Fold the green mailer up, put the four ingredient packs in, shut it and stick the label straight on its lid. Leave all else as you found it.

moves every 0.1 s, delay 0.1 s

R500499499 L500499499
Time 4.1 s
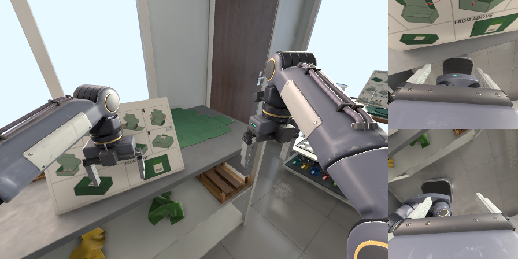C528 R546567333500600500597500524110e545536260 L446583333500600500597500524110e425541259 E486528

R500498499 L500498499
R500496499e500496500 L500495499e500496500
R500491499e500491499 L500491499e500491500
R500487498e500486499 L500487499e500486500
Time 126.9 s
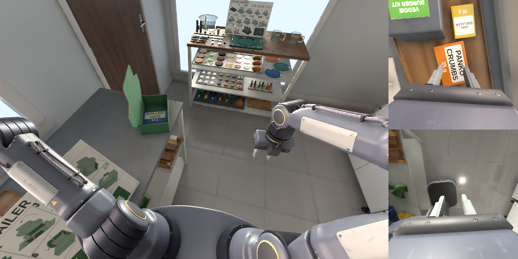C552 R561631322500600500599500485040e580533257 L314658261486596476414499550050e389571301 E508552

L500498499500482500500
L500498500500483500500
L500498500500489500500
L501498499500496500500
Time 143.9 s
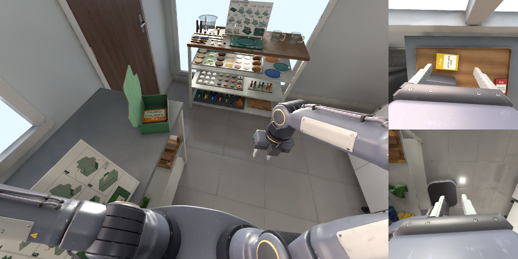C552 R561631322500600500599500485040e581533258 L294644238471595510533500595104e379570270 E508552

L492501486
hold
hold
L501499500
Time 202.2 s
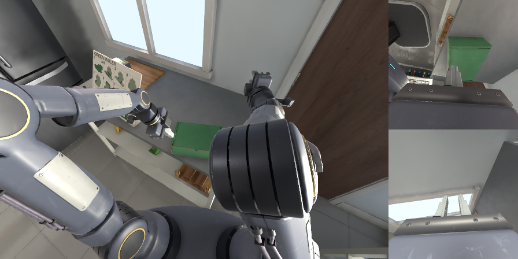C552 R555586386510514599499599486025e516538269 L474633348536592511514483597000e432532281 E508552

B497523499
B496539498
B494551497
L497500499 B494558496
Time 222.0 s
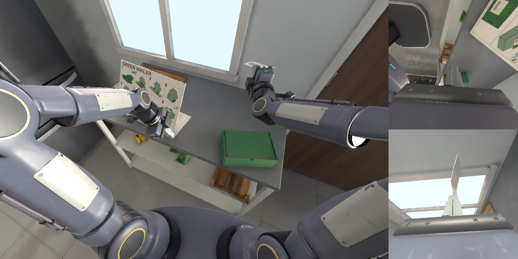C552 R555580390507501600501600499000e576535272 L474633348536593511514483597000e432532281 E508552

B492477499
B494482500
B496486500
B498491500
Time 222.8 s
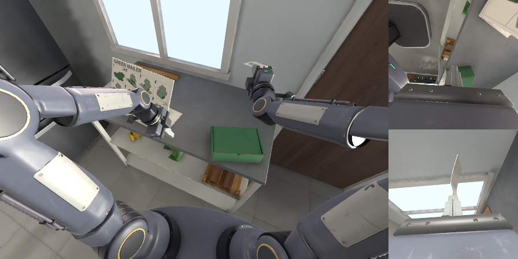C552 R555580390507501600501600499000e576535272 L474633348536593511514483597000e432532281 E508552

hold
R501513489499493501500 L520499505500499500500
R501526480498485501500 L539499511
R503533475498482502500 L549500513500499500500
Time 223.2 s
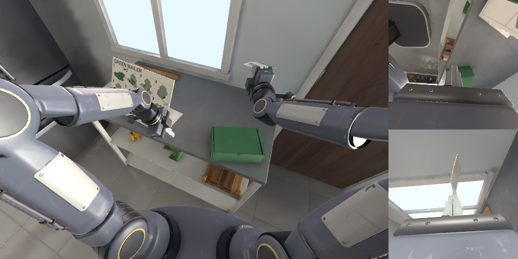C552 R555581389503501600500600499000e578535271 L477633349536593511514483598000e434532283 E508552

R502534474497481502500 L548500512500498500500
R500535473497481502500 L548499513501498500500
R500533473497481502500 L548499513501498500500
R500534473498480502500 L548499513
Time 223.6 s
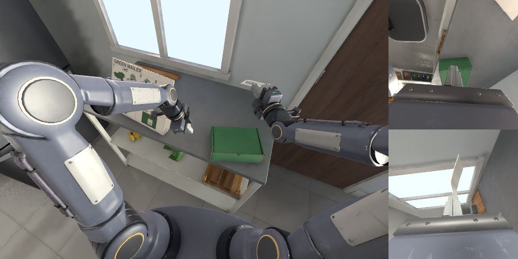C552 R556595379478505597498600495000e585537268 L496633354535593512512483598000e444533291 E508552

R500533473498481502500 L547499513500498499500
R500534473497481502500 L547499513
R500533473497481501500 L547499513501498500500
R501532473498481501500 L546499513501498500500
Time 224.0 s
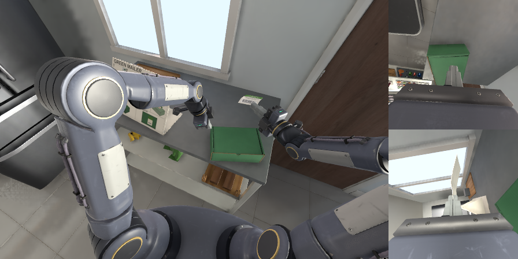C552 R556610368452507588497599490000e593542271 L517633360535593513509483598000e458536298 E508552

R501533471498481502500 L547499513
R501533472497481502500 L546499513500498499500
R501533471497481501500 L547499513
R501532473498482501500 L544500513
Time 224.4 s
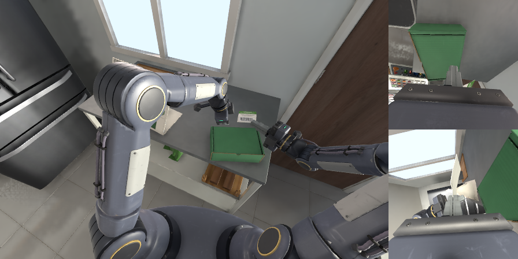C552 R557626355428508569497599485000e603553278 L539633367535593514506483598000e477544304 E508552

R500529475498484501500 L539501511501499500500
R500524483499489501500 L526503507
R499516492499495500500 L512505503500499499500
R498508498500498500500 L502503501500499499500
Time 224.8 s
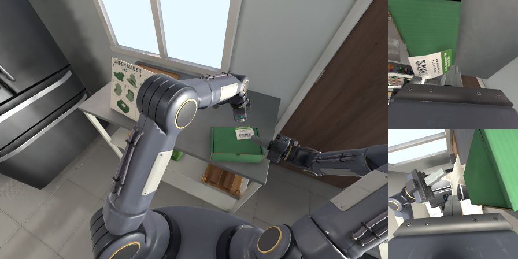C552 R558636347417508555499599483000e606560282 L553634371534593515505483598000e485550306 E508552

R498502499 L499501500
hold
R499499499
hold
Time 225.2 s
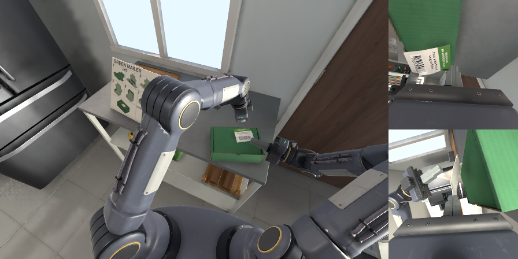C552 R558639346416508553499599483000e607562284 L554635371535593515504483598000e486551307 E508552

hold
R498499500 L498499499
R497499500 L497499499
hold
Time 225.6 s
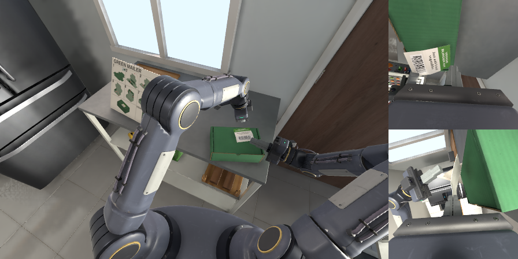C552 R558639347416508553499599483000e607562284 L554635371535593515504483598000e486551307 E508552

hold
hold
R495502498500503499500 L499504497
R492505497500505499500 L498509495
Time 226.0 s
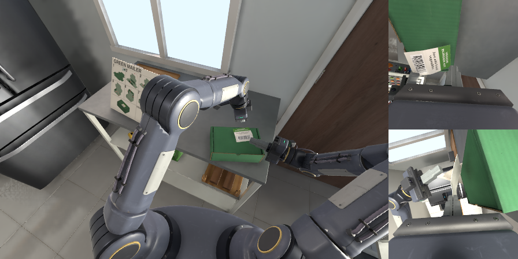C552 R558639347416508553499599483000e607562284 L553635371535593515504483598000e486550307 E508552

R492512496500504499500 L498513494
R496517497 L499512495
R498518499 L500513495
R499514500500501500500 L499514495
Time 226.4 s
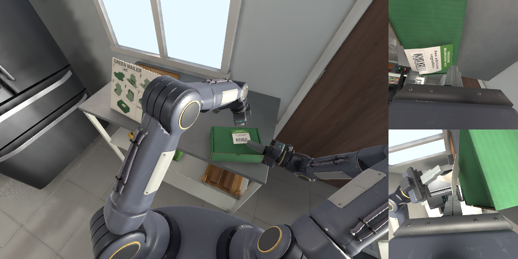C552 R555643346418509557499599483000e609564286 L553639370535593515504483598000e487551307 E508552

R499507499 L499518495
L498521495
L499520496
L499516497
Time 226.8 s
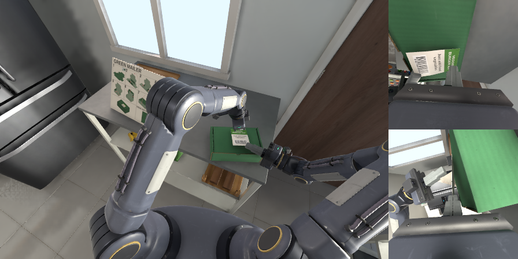C552 R555647346419509558499599483000e610568287 L553647368535593515504483598000e488553308 E508552

L499512498
L499508499
L498504499
hold
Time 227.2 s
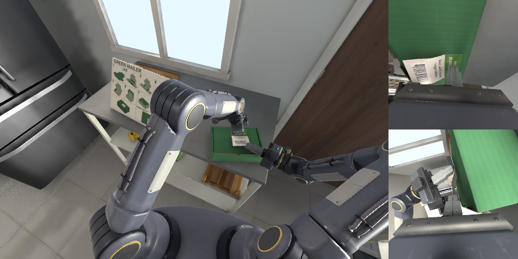C552 R555647346419509558499599483000e610568287 L553652367535593515505483598000e489555310 E508552

R498499499 L498502500
L498502500500500500500
R498499499500499500510
hold
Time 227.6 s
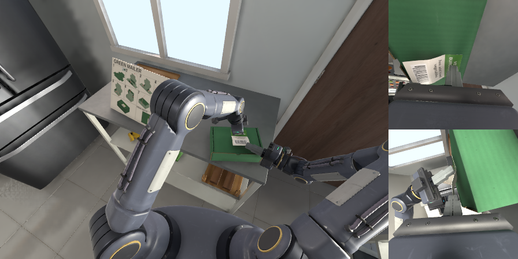C552 R555647346419509558499599483000e610568287 L553653367535592515505482598000e489555310 E508552

hold
hold
hold
hold
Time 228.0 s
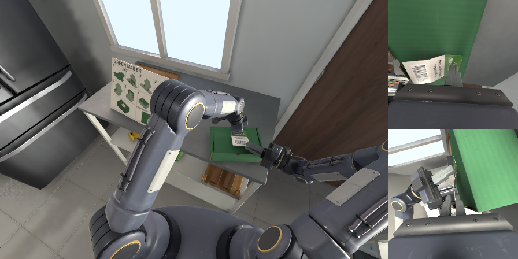C552 R555647346419509558499598483010e610568288 L553653368535592515505483598000e489555310 E508552

hold
hold
R501499498
R508498493
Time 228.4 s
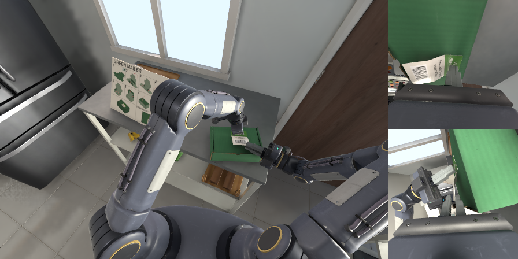C552 R555647346419509557499599483010e610568288 L553653368535592515505483598000e489555310 E508552

R516497487
R523492483 L498494499
R528487479 L498487496
R531481476 L498486486
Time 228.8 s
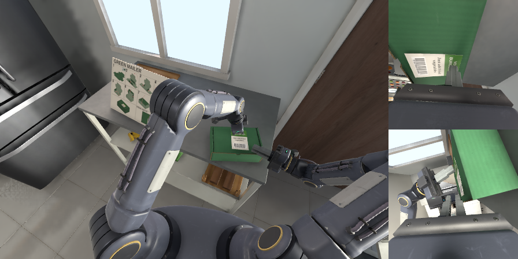C552 R563645340419509557499598483010e611566284 L553651367535593515505483598000e489554310 E508552

R531480475 L498492476
R520485483 L498501475
R507494494 L498509482
L498512491
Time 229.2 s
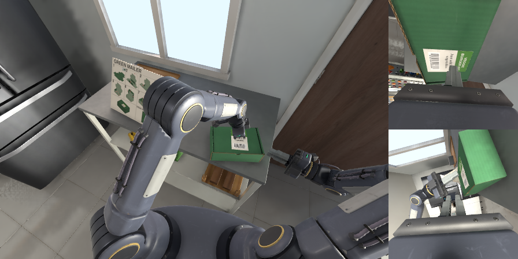C552 R573639333419509558499598483010e610559276 L553650359535593515505482598000e488550305 E508552

L499511497
L499506499
hold
hold
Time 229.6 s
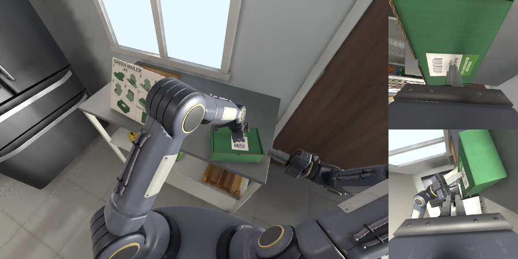C552 R574639333419509557499598483010e610559276 L553653358535592515504482598000e489550305 E508552

L499494498
L499487495
L498486485
L498492476
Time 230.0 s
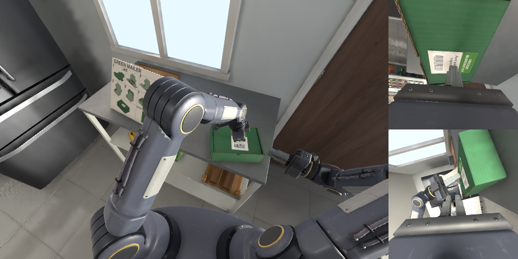C552 R574639333419509557499598483010e610559275 L553650357535593515504483598000e488549304 E508552

L498503476
L498510483
L498512492
L499511497
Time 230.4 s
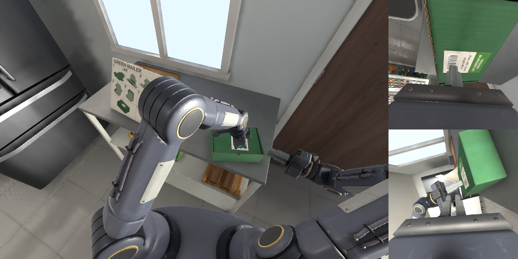C552 R574639333419509557499598483010e610559276 L552652349535592515504482598000e488547299 E508552

L499507499
hold
hold
L498489500
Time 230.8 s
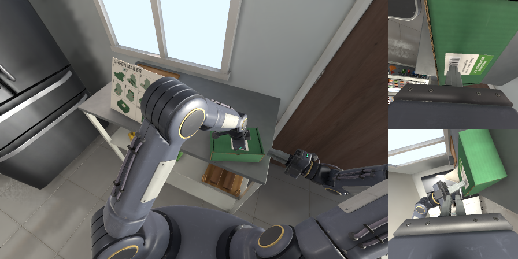C552 R574639333419509557499599483010e611560276 L552653349535592515504482598000e489547300 E508552

L498473501
L499456504
L498451505
L499467504
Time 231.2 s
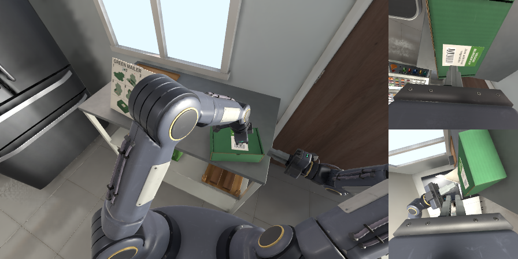C552 R574639333419509557499598483010e610559276 L552641350535592515505482598000e485543296 E508552

L499486502
hold
hold
hold
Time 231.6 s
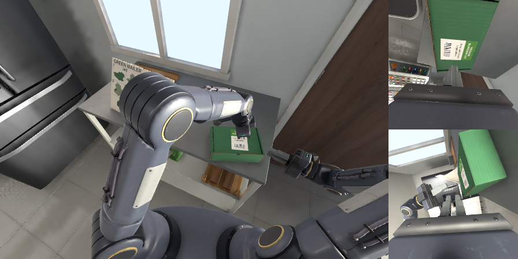C552 R574639333419509557499598483010e610559276 L552635351535593515505483598000e483541294 E508552

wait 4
R503494496500500500540 L487490491500500500540
R507489493500500500540 L476480483500500500540
R508485491500500499540 L470474479500500500540
R508485492500500500540 L469475480500500500540
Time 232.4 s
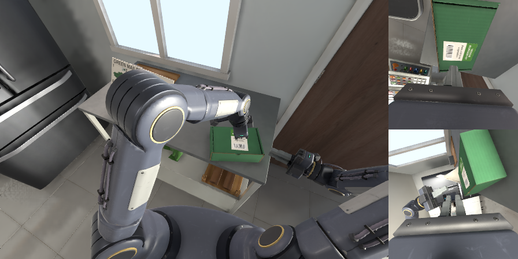C552 R575637332419509557499598483014e610558274 L548632347535593515505483598000e478538291 E508552

R509486493500500500532 L470476481500500500540
R508488493 L473478482500500500531
R504492495 L483486488
L492495495
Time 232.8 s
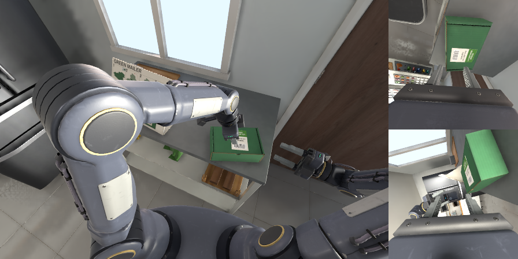C552 R579631329419510557499598482060e608554270 L536622340535592515505482598058e465531282 E508552

hold
hold
hold
hold
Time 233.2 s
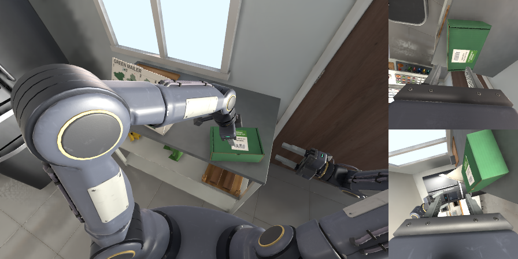C552 R580631329419509557499598482060e607554270 L534621339535593515505483598060e464531281 E508552

R499499499 L499499499
hold
hold
L499499499
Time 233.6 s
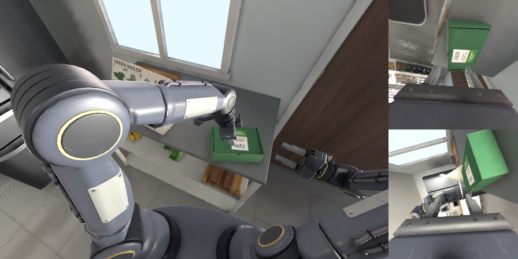C552 R580631329419509557499598483060e607554270 L534621339535593515505483598060e464531281 E508552

hold
hold
hold
hold
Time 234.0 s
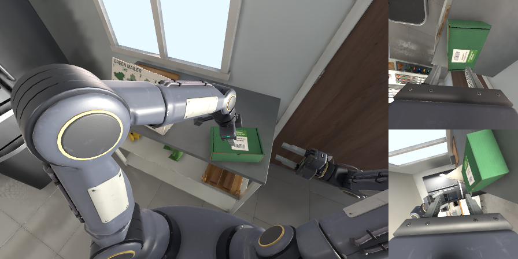C552 R580631329419509557499598483060e607554270 L534621339535593515505483598060e464531281 E508552

done
